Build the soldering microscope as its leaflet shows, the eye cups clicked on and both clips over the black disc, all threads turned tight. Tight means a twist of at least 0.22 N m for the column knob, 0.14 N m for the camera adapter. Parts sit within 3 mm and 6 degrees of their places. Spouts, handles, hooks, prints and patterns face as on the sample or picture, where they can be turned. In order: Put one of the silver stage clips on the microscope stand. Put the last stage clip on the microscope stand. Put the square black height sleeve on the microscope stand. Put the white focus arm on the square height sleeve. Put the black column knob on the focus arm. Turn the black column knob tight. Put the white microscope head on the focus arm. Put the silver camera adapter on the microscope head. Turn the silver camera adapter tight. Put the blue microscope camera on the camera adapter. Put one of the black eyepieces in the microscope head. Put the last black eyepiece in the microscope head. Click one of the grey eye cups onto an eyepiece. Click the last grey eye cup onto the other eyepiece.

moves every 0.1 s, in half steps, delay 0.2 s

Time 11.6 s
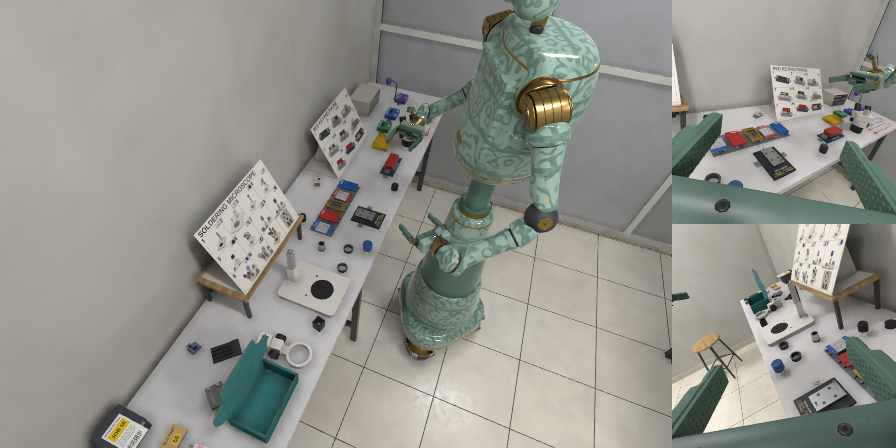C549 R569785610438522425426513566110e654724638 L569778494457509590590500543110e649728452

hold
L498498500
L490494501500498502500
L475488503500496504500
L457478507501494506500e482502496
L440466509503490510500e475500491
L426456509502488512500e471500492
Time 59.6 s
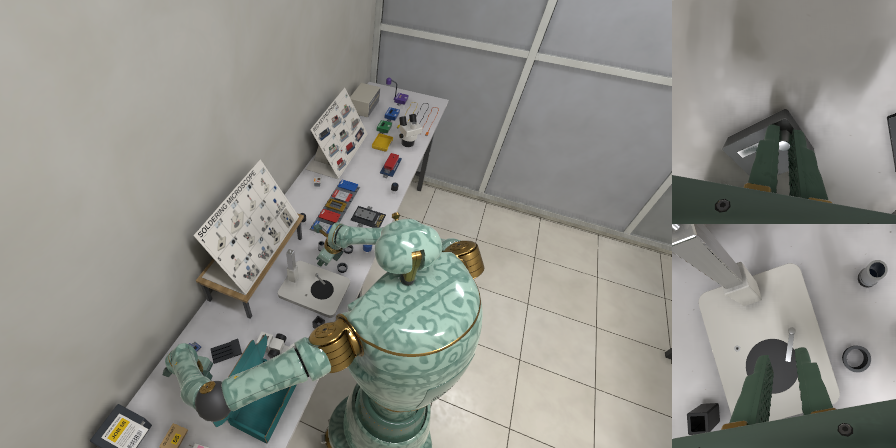C549 R486827486468593517547500588023e569801493 L390861378517598495526500597010e423768337

hold
hold
R510500499 L500482498
R524500501498504500500 L502464500
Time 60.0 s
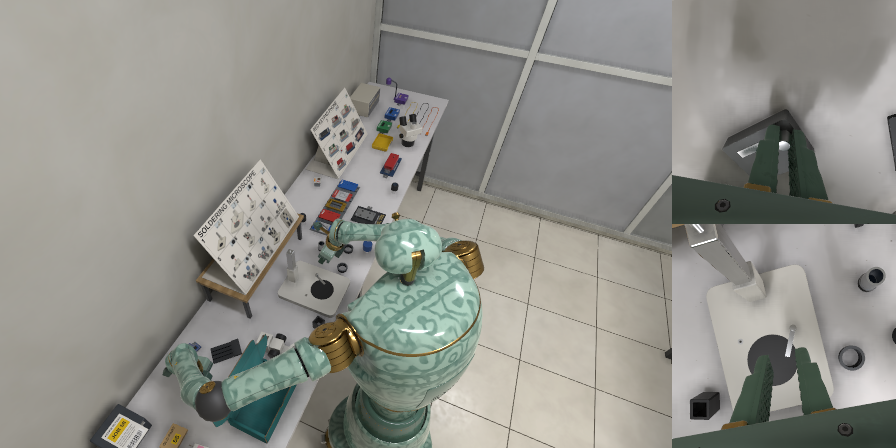C549 R487824486468593516544499590023e569799494 L390861378517598495526500597010e423768337

R546500502498508500500 L505450507
R566500504498510498500 L510444513500498500500
R588500505499514496500 L524456531500496500500
R602500507497518496500e582490522 L538474549500494500500
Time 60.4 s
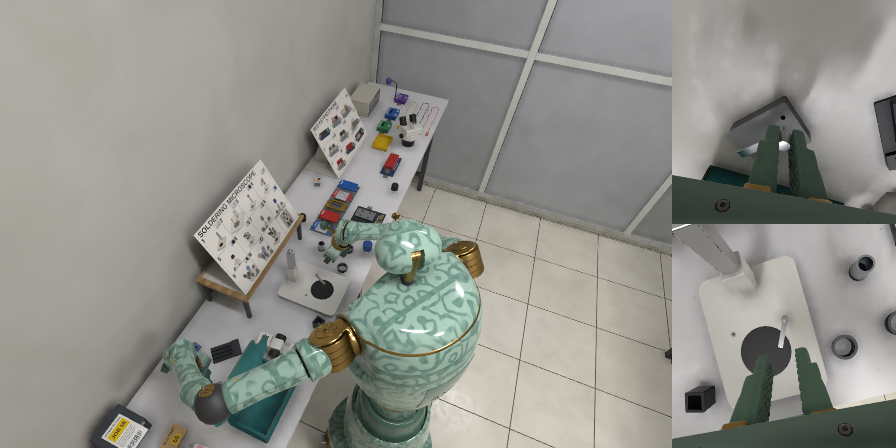C549 R494824486469594517547500588023e574799496 L390853379517599495526500597010e424765334

R606502507497518496500e589488517 L552480571500492500500
R600502506497516496500e585484513 L560480584500490500500
R586500505497514496500e573484509 L565478593500490500500e487506541
R566500504499510496500 L569478593500490500500e484506546
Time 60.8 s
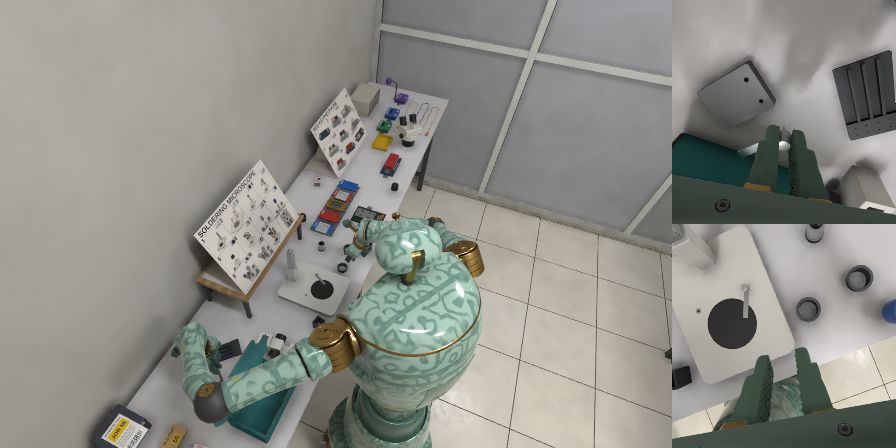C549 R515824488473595519558500582023e591797500 L400847392517599496520500598010e423764335

R536500502499506496500 L567478593500490500500e485512553
L569480593500490498500e484510563
L567480593500488498500e485508569
L567478593500488500500
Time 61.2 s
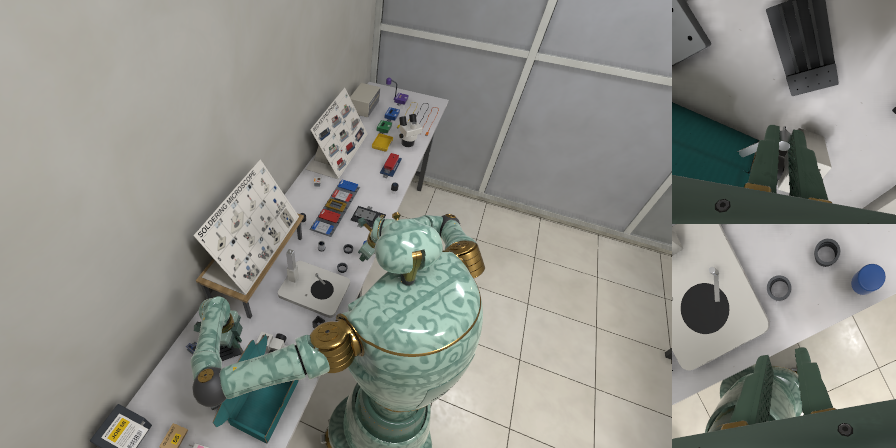C549 R527824488477595519563500578023e604795502 L414842413517599497513500599010e420766345

L571478591500490500500
L572480589500490500500
L578482586500488500500
L583484577500488500500
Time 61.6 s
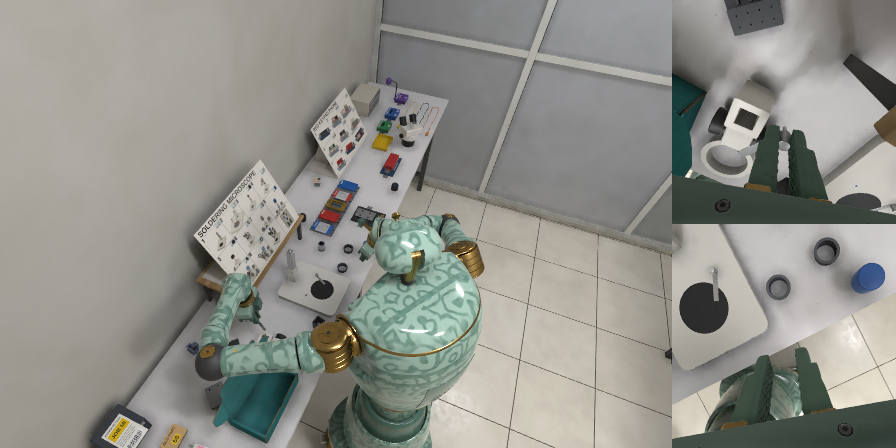C549 R527824488477596519563500578023e603794502 L430838434517598498505501600010e417768361

L590486572502490500500
L595488566502490500500
L599488563502488500500
L597490560500488498500
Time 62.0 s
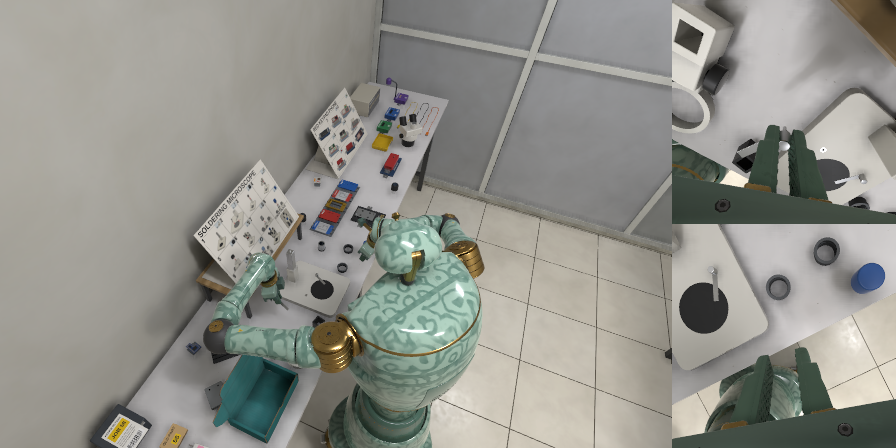C549 R527824489477596519563500578023e603794502 L449834451517599500496501600010e419769380

L601490563500490498500
L599490563502490500500
L599490563502488500500
L597490562500488500500
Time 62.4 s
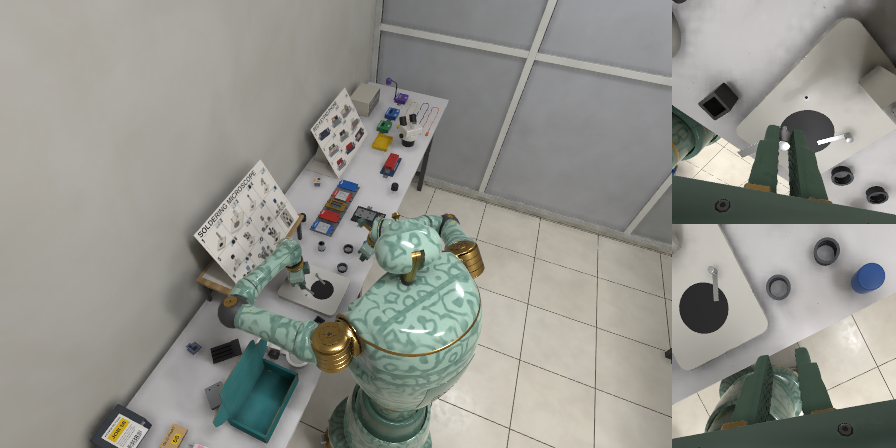C549 R527824489477596519563500578023e603794502 L471832465518598501488501599010e425769399

L594490558500490500500
L588490555502492500500
L573492545502492498500
L556494535502494498500
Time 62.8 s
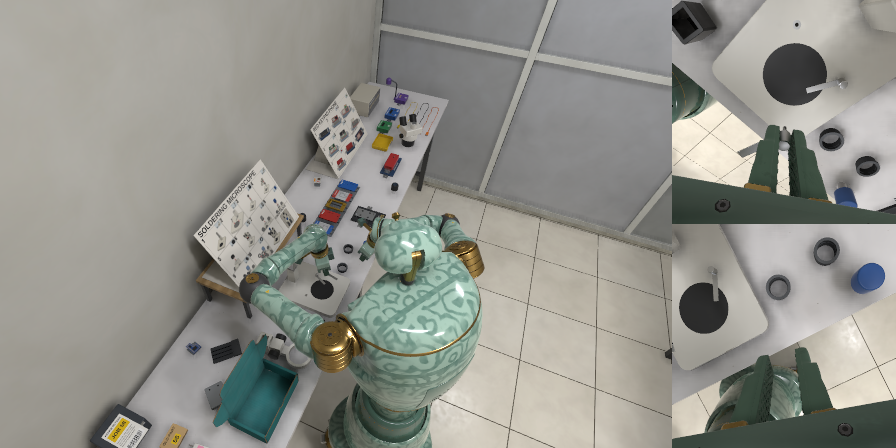C549 R527824489477596519563500578023e603794502 L492830479517599502480501598010e438768418

L530496520
R500500498 L509498505
hold
hold
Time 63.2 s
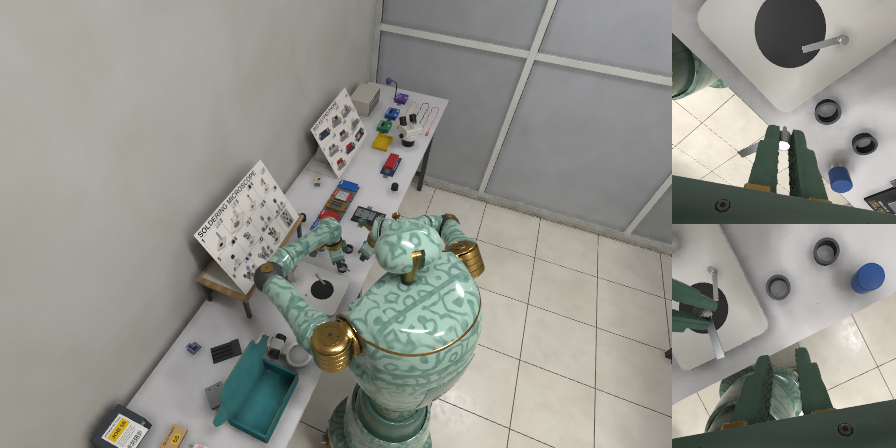C549 R527824489477596519563500578023e603794502 L502829485517598504477500597010e447768427

B500500501
B501497507
B502493520
B504488534
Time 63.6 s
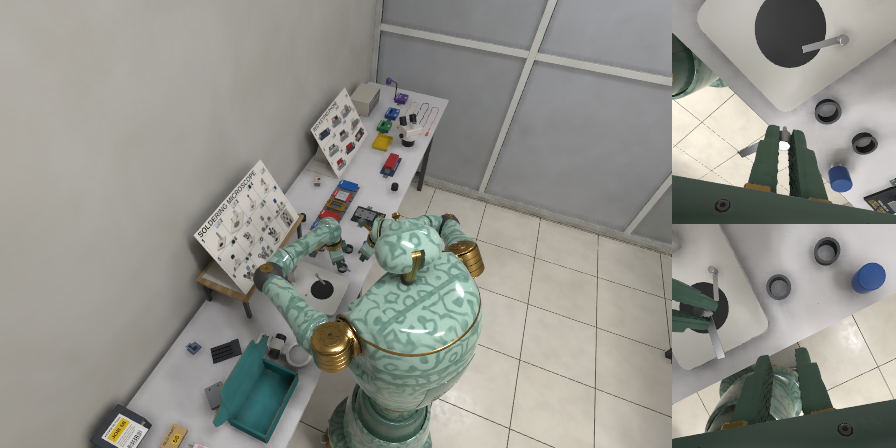C549 R526824488477596519563500578023e603795502 L502829485518598504476500597010e447768427

B505484547
B506481557
B508478564
B509476570
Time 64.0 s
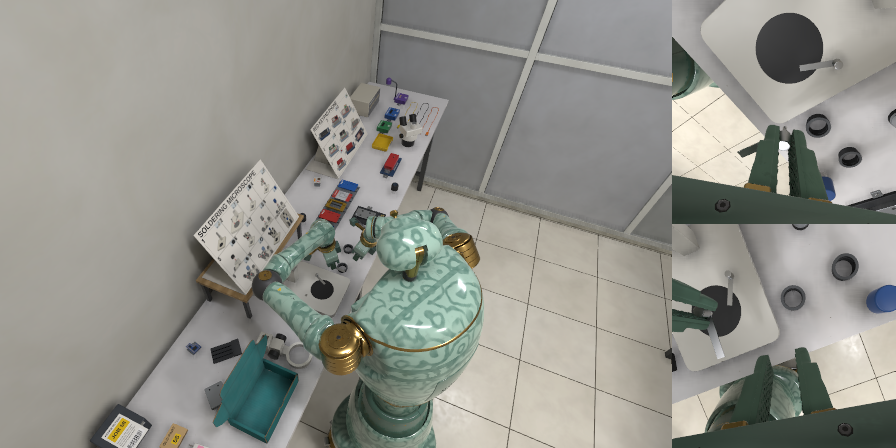C549 R518824490475596516553500585023e595795510 L494830483517598506465500594010e447768421

B509476572
B509476571
L500498498 B508477568
B507479561
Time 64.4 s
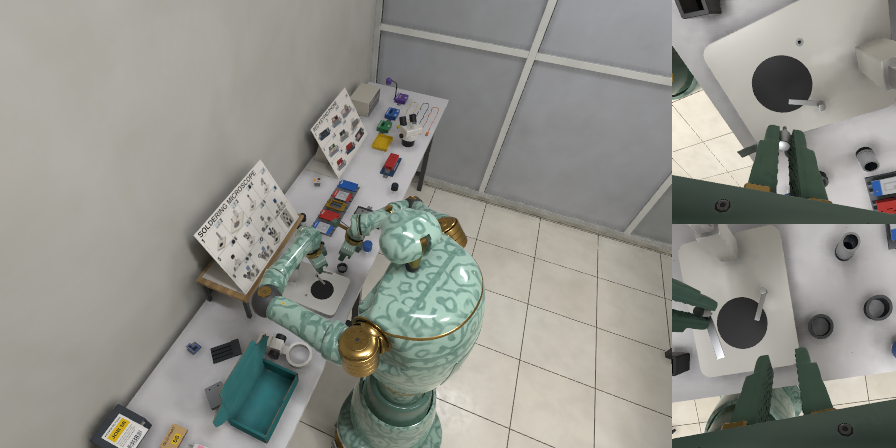C549 R503824489472596510534500594023e574795525 L481830478515598509446500584010e448768407

B506482552
B505486541
B503490529
B501495515
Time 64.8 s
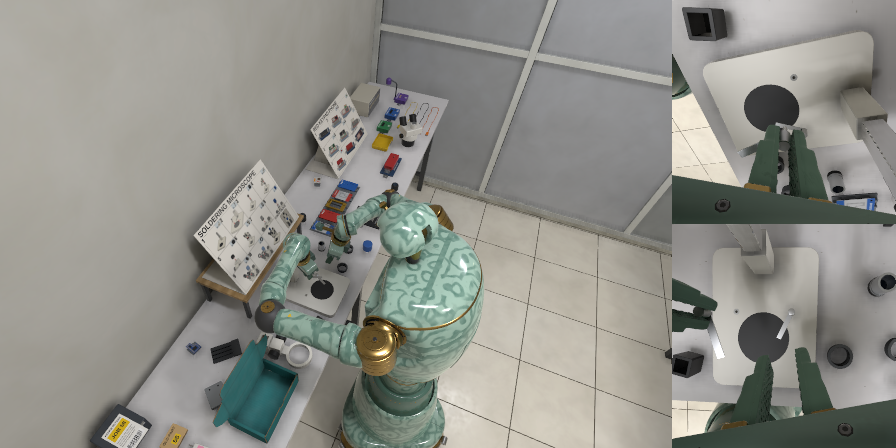C549 R491824486471596505517500599023e554795535 L471829471513598512432500573010e452768394

hold
hold
hold
hold
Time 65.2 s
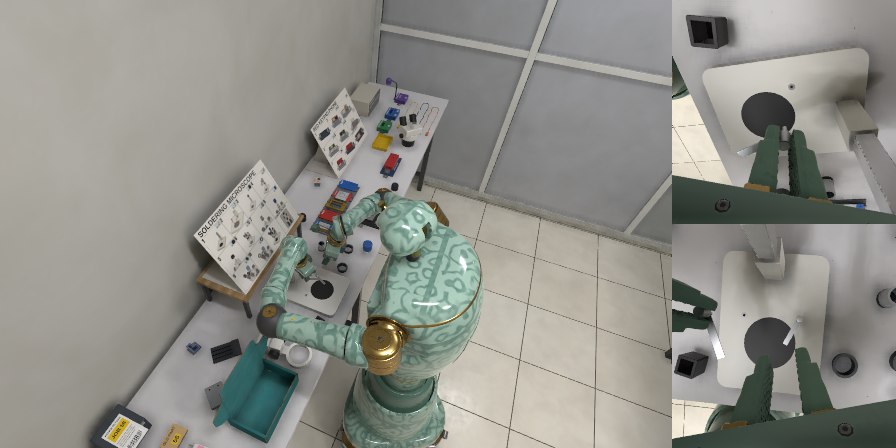C549 R489824485471596504513500599023e547795537 L469829469513598513429500570010e454768391

L500508500
L502520500
L502540502
L499556506
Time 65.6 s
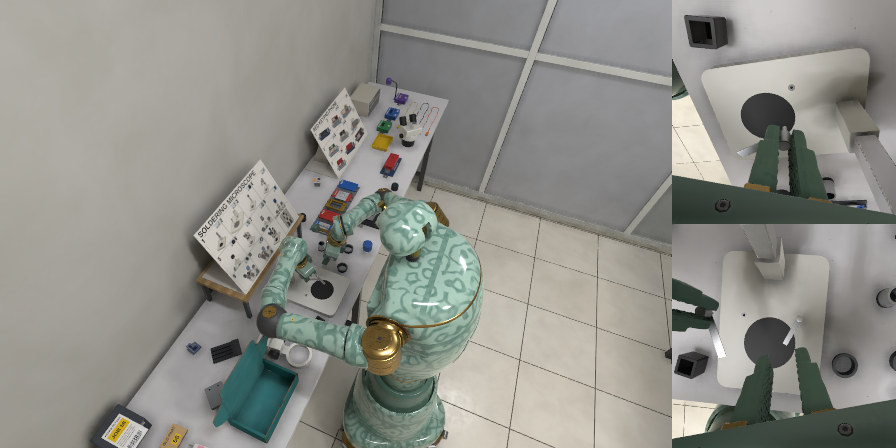C549 R489824485471596504513500599023e547795537 L469831469513598512429501570010e454769391

L499572508
L499576506
L500568504
L500554504502498500500
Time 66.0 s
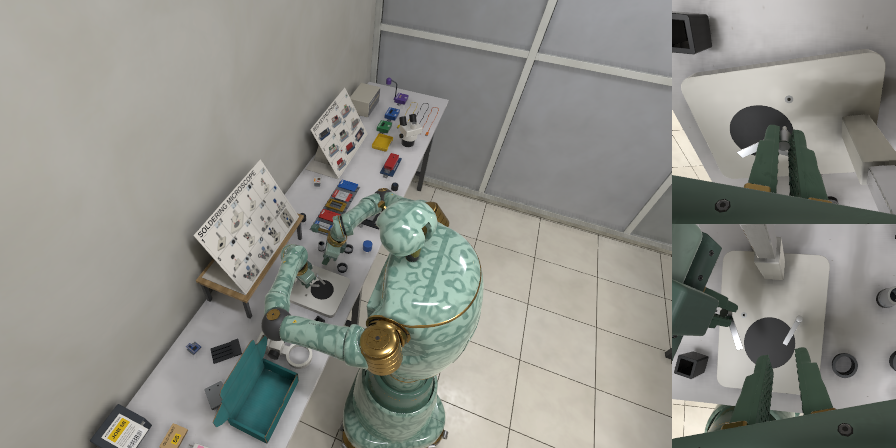C549 R489824485471596504513500599023e547795537 L469845471513598512429501571010e456776393

L502530502
hold
L500498500
hold
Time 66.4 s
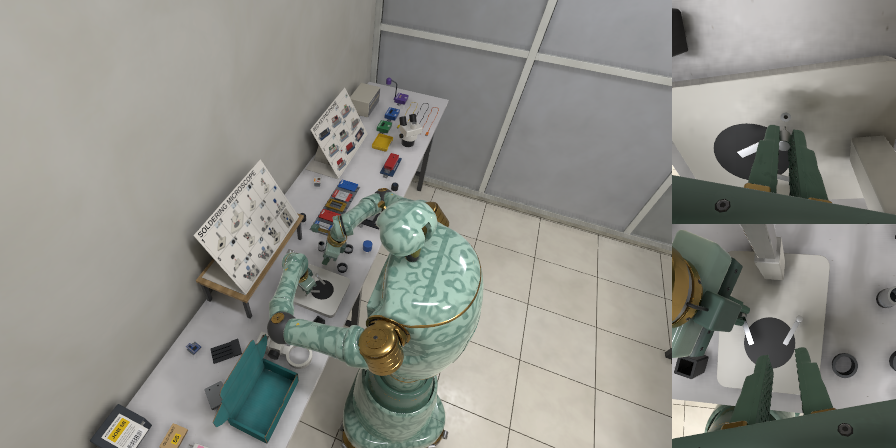C549 R489824485471596504513500599023e547795537 L469854471513598513429500570010e459784394

L500500498
L499504496500496500500
L497510496500492500500
L499512496
L500512498
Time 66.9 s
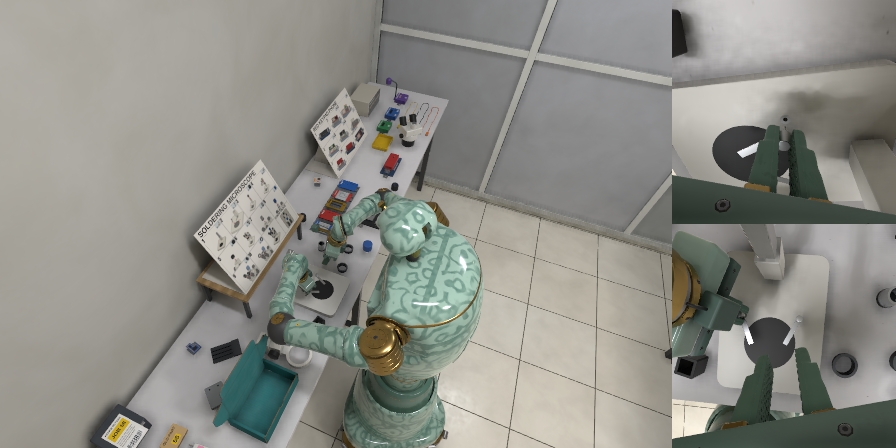C549 R489824485471596504513500599023e547795537 L469855471513598513427500568010e459784393

L500514500
L500514500
hold
hold
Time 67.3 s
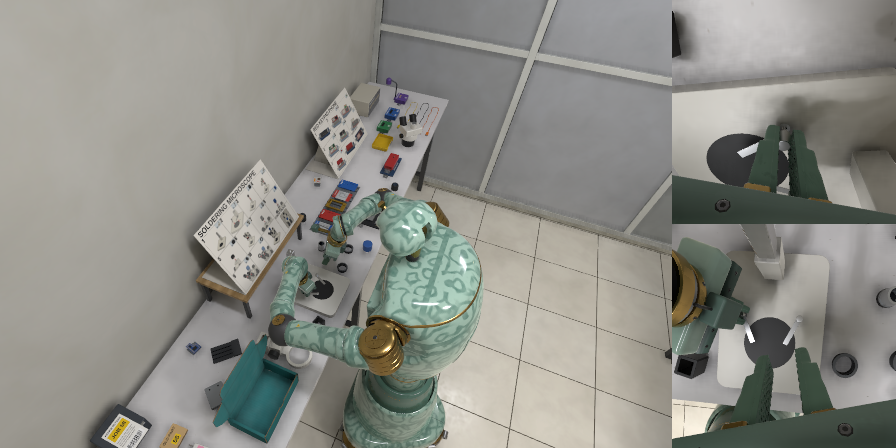C549 R489824485471596504513500599023e547795537 L468858470513598513426501567010e460786393

L500502500
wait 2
L500504500
L500508500
L500512500
L500514500
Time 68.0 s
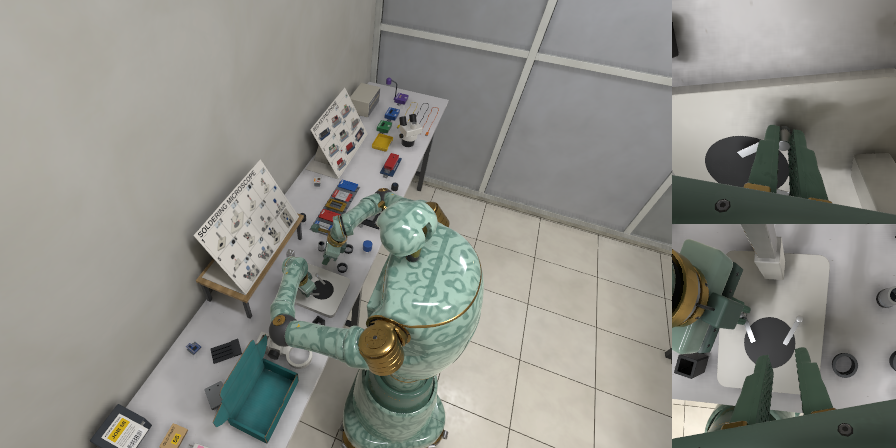C549 R489824485471596504513500599023e547795537 L468859470513598513426500567010e460786393

L500510500
hold
hold
R500488500500496500500 L500502500
R500476498500492500536 L500500500500498500511
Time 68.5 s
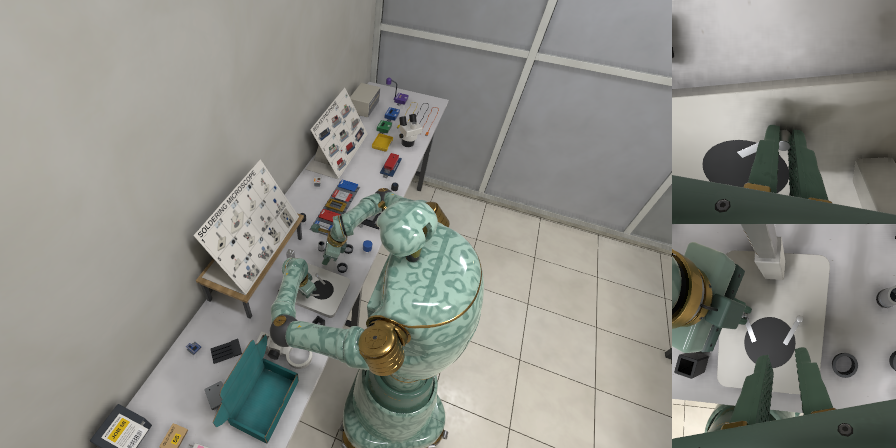C549 R489824485471596504513500599023e547795537 L468860470513598513426500568010e460787394

R500458496500484500500
R503446490500478502500 L500496500
R511452475500474502500 L498484498
R520468456500472500500 L497468496500502500500
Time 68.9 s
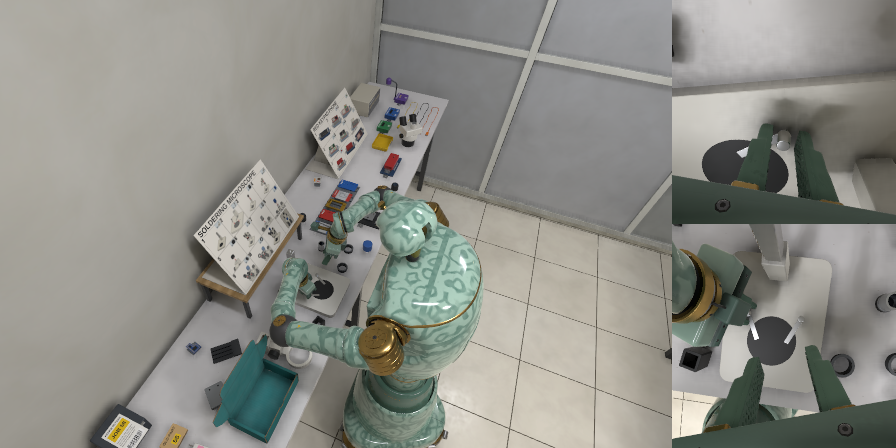C549 R489819485470596502506500600055e546791538 L468860470513598513426500567021e460787393

R526486433500470500500 L497460494498508502500
R533498413500466502500e454512468 L495458491498516504500
R529512409500464502500e455530454 L493456489495528507500
R519528412500462502500e464548445 L489448489491540511500
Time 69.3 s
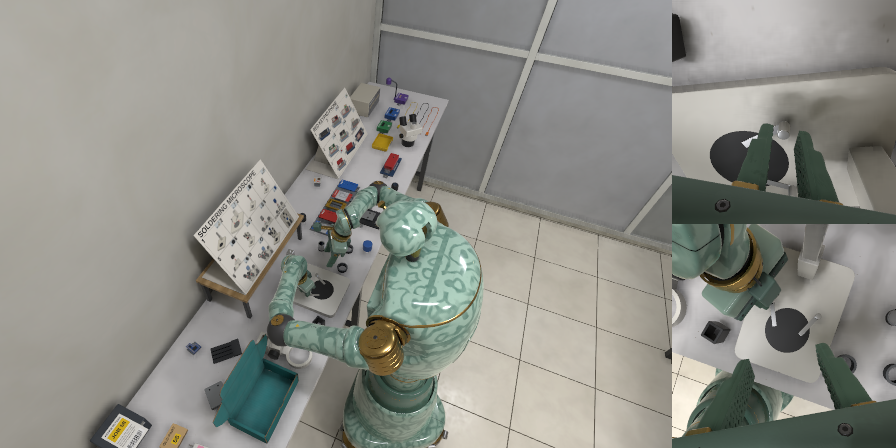C549 R493811475470595496485500599059e540786537 L468855470512598512427500569021e459784393

R501548426498460502500 L489440489490552513500
R486568438498458500500 L486432486492560515500
R470584448498458502500 L484428486492562517500
R461594457498460502500 L484428486494562519500
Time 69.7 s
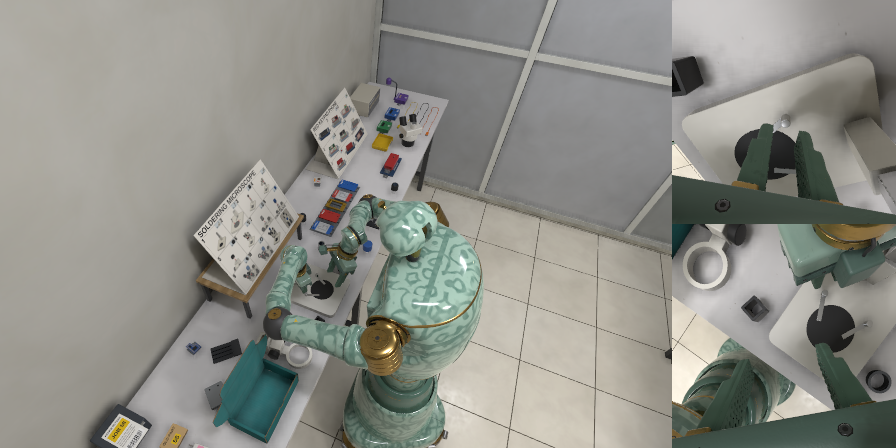C549 R496818457471595487457500590059e533797526 L466843467507600505450500587021e457776394

R458596463500462502500 L483426488498564520500
R462590467500464504500e537558442 L483426488500562520500
R467576472498470504500e526540455 L483426490502562520500
R474558479498478502500e514522471 L485426492504562519500
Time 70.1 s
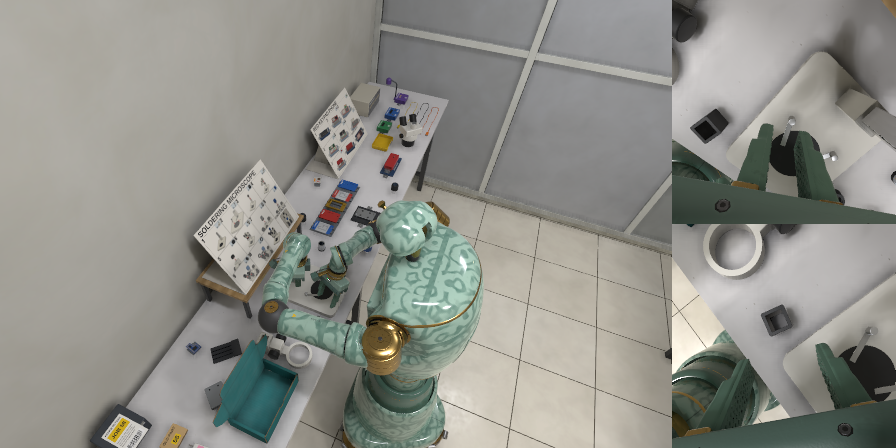C549 R489837446477595477432501573059e541816511 L462827465494600500497500600021e454766393

R485532490500488502500 L485426492506562517500
L487426492508562517500
L489432495510558515500
L490434497510554513500
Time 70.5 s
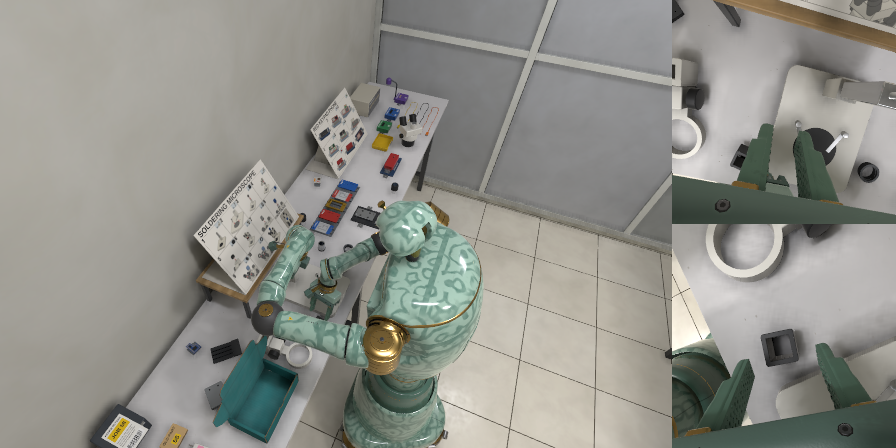C549 R484850441480594473420500560059e544822504 L459811463481598510544500590021e451759387

L492446497509546509500
L494458497507536507500
L498478500505520505500
L500492500
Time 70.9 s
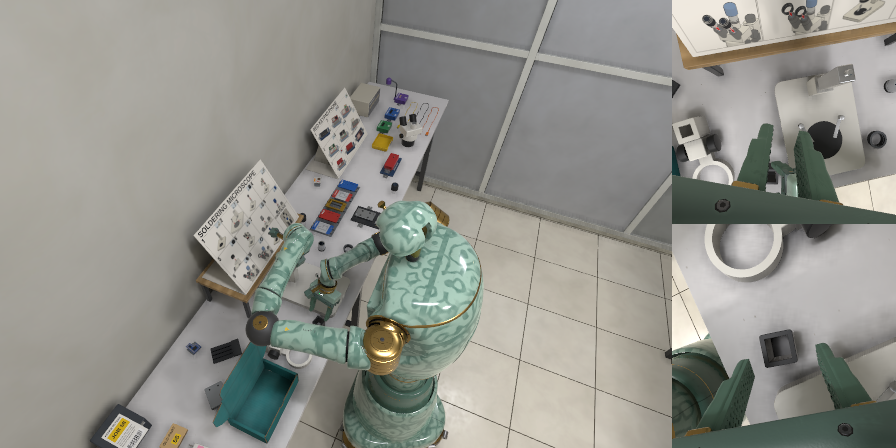C549 R483850441480594473420500560059e544822504 L456797461478594525576500565021e449757379

hold
L500500500
R502502500
R505510495
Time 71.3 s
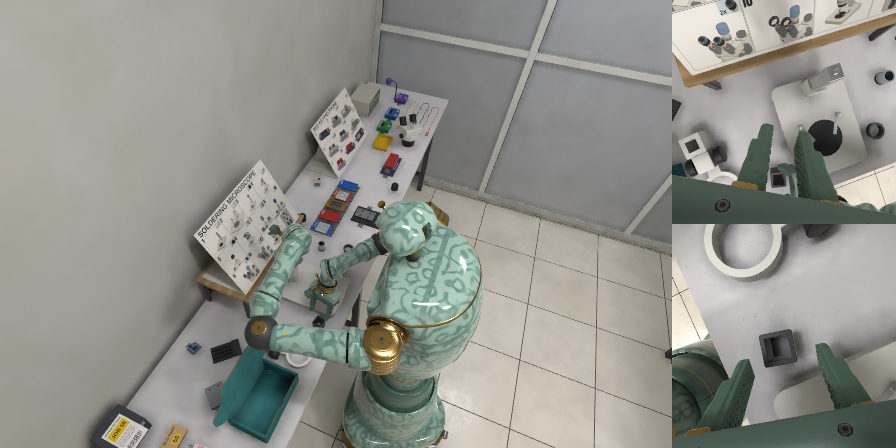C549 R483850441480594473420500560059e544822504 L456794461478593530581500558021e449758377

R505520491500502500500
R501528488
R498532488
R495532489
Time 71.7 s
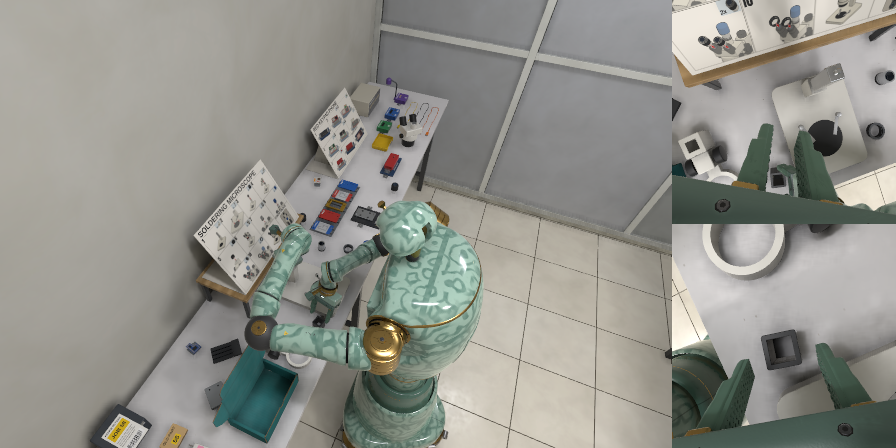C549 R484853440479594473420500560059e545823503 L456794461478593530581500558021e449758377

R493530491
R497518494
hold
hold
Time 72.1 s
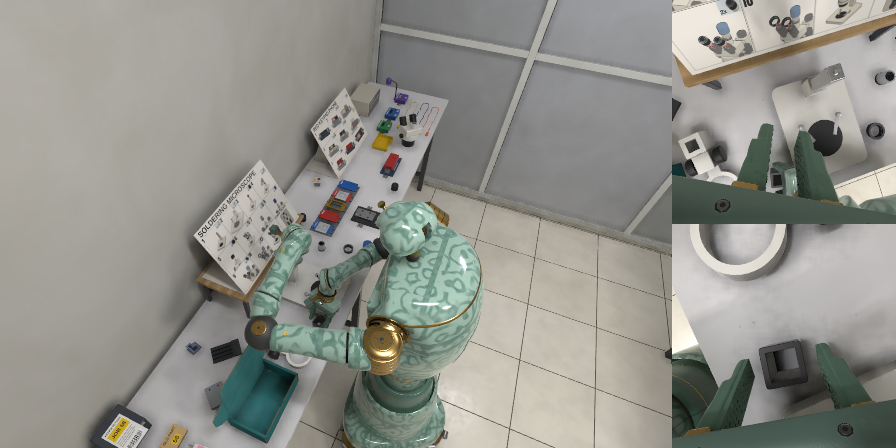C549 R483860438480594473420500560059e546824501 L456794461478593529581500558021e449758377

R500500500500500500460
R500500500500500500460
R500498500500500500460
R500498500500500500490
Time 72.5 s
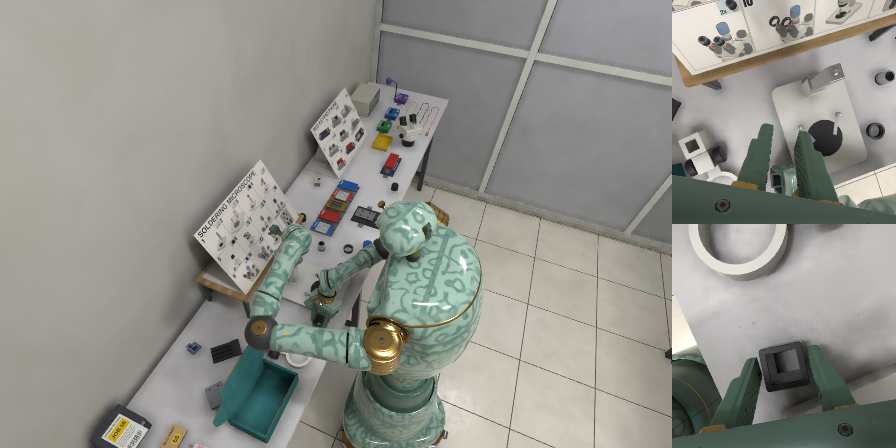C549 R483861438480594473420500560035e546824500 L456794461478593530581500558021e449758377

R500498500500500502490
R502498500500500502490
R502500500
hold
hold
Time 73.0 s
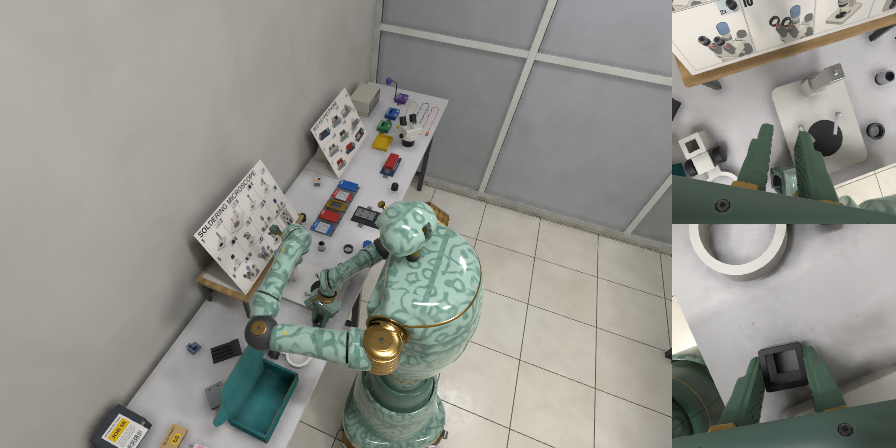C549 R483861438479594473420500560035e547824501 L456794461478593530581500558021e449758377

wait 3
R500482500e497500496 L505494495
R502464500500502500500 L510488487498500498500
R501450506500506500500 L517476476
R502442514500510498500 L525466465498500498500
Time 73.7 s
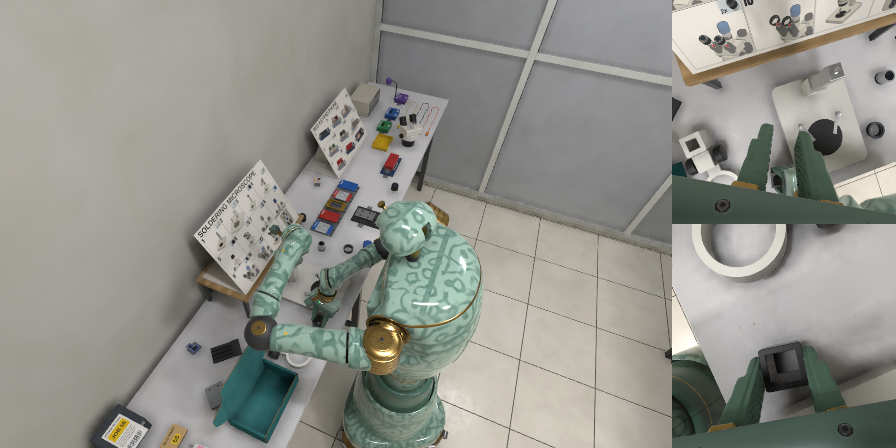C549 R483858438479594473420500561035e547824500 L456793461479593529581500558021e449757377

R503438527500520498500 L529458457496500500500
R501436540500532500500e489484523 L534454454496500500500
R503422557500544500500e486476535 L531458458496500498500
R504410567500552500500 L524468467
